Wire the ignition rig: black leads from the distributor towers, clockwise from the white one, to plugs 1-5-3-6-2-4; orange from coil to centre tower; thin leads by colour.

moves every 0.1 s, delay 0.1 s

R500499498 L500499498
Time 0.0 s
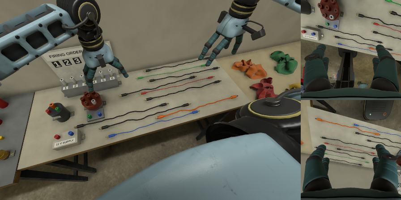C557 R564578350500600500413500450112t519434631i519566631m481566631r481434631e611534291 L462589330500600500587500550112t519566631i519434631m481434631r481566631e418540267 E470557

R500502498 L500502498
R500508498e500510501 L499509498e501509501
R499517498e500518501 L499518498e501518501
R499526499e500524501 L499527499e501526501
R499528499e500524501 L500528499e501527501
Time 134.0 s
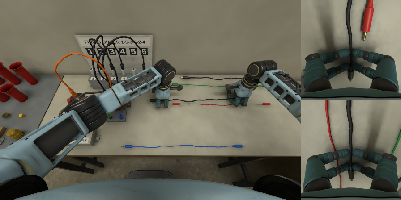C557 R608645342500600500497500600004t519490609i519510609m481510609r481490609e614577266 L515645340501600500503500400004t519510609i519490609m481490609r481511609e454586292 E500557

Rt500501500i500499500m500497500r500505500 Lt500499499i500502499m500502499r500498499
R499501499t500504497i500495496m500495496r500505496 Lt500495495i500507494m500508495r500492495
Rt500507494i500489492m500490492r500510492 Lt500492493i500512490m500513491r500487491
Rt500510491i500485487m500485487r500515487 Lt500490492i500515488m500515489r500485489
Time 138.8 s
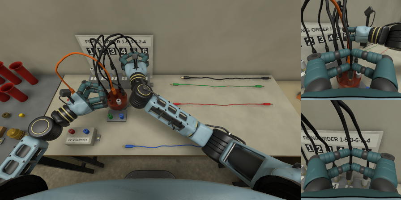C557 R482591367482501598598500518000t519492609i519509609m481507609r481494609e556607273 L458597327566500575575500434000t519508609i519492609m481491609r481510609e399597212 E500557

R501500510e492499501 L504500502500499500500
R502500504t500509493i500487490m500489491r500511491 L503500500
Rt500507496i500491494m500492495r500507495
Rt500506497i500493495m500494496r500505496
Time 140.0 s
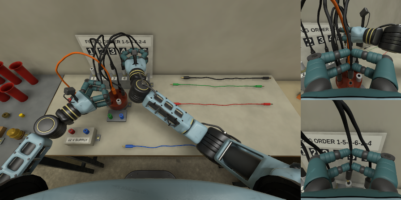C557 R482591372483500599599500517001t519492610i519509610m481508609r481493609e553606274 L459597329565500576576500435000t519508609i519492609m481491609r481510609e398598215 E500557

hold
R502503501 L500504498
R502507503e496501496 L500508498
R502509503e494503493 L500510498
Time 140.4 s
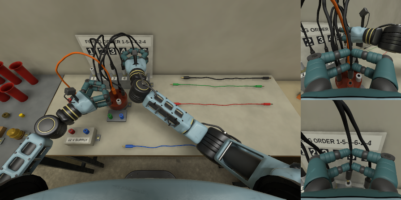C557 R483592372483500599599500517001t519492610i519509610m481508609r481493609e553606274 L459598329565500576576500435000t519508609i519492609m481491609r481510609e398598215 E500557

R501508501t500506495i500491494m500493494r500507494e493504492 L501508498
R501507500t500507495i500490493m500491493r500508493 L500507499
R501507500t500508494i500489491m500490492r500509492 L501506500
R500506499t500508493i500487490m500489491r500511491 L501505500
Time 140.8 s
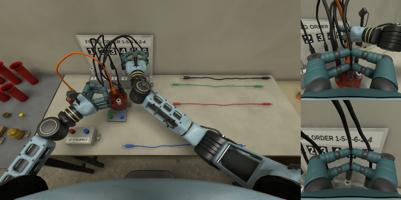C557 R483595373483500599599500517001t519492610i519509610m481508609r481493609e551607272 L459601329565500576576500435000t519508609i519492609m481491609r481510609e402600213 E500557

R500506499t500509492i500486489m500488490r500512490 L501504500
R500504499t500510492i500485488m500487489r500513489 L501503500
hold
hold
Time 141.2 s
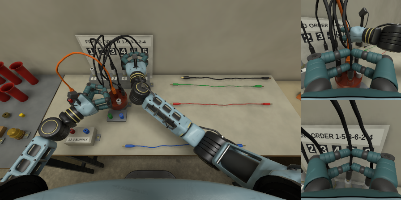C557 R482596373484500599599500516000t519492609i519509609m481507609r481494609e550608272 L459602329565500576576500435000t519508609i519492609m481491609r481510609e403601213 E500557

hold
R500506500 L501506501
R499510500 L501510502
R498515500 L500514503
R498518500 L501516503
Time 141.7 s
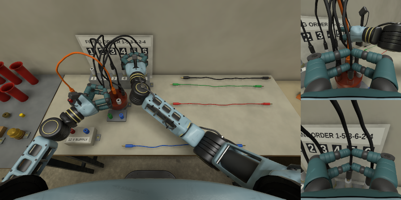C557 R482597373484500599599500516000t519492609i519509609m481507609r481494609e550608272 L459604329565500576576500435000t519508609i519492609m481491609r481510609e404602214 E500557

R498517501 L500517503
R499518502 L500516504
R499518503 L500515504
hold
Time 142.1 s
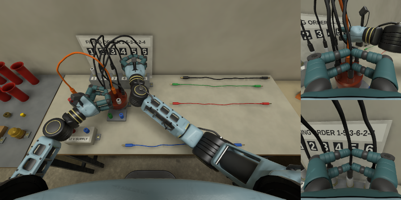C557 R481600374483499599599500517000t519492609i519509609m481507609r481494609e549608273 L459606331565499576576501435000t519508609i519492609m481491609r481509609e406604216 E500557

hold
hold
R501509503 L500509503
R501505502 L501504502
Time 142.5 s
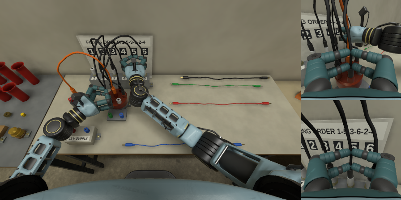C557 R480600374483499599599500517000t519492609i519509609m481507609r481494609e548608274 L459607331565500576576501435000t519508609i519492609m481491609r481510609e405604217 E500557

R501502501 L501501501
R501499500501500500500 L501498500
R502497499 L501497499
R502497499 L501496499
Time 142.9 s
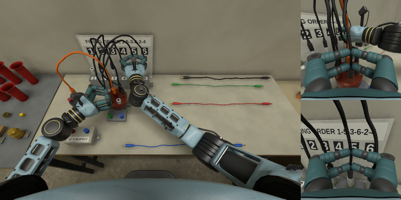C557 R481599373483500599599500517000t519492609i519509609m481507609r481494609e549608271 L459606330565501576576500435000t519508609i519492609m481491609r481509609e404602214 E500557

hold
R501498498
L501498498
hold
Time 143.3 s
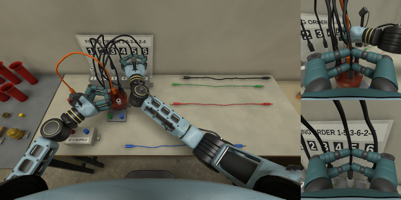C557 R481599372483499599599500517000t519492609i519509609m481507609r481494609e550608270 L459605329565500576576500435000t519508609i519492609m481491609r481509609e405602212 E500557

hold
hold
hold
Rt500508493i500487490m500489491r500510491 Lt500493493i500512490m500511490r500488490
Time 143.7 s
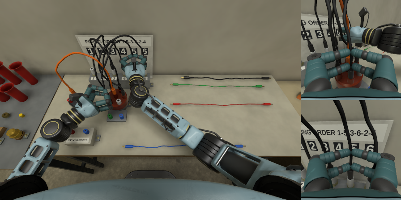C557 R481599371483499599599500517000t519492609i519509609m481507609r481494609e550608269 L459605328565500576576500435000t519508609i519492609m481491609r481509609e405602212 E500557

Rt500501497i500496495m500497496r500501496 Lt500500497i500504495m500503495r500496495
Rt500492499i500506499m500507499r500491499 Lt500508499i500494499m500494499r500506499
Rt500490500i500510500m500511500r500488500 Lt500510500i500490500m500490500r500509500
Rt500490501i500511501m500511501r500488501 Lt500510501i500489501m500490501r500510501
Ri500507501m500507501 Lt500505501i500493501m500494501r500506501
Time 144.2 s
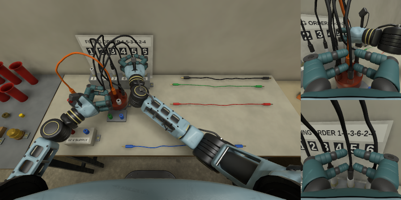C557 R481598371483499599599500517014t519484609i519515609m481514608r481485608e550608270 L459605328565500576576500435014t519516608i519486608m481485608r481515608e405602212 E500557

Rt500498500i500502500m500503500r500497500
Li500499500
R502500496t500501500r500501500 L499500497i500501500
R503499490 L496499492i500501500
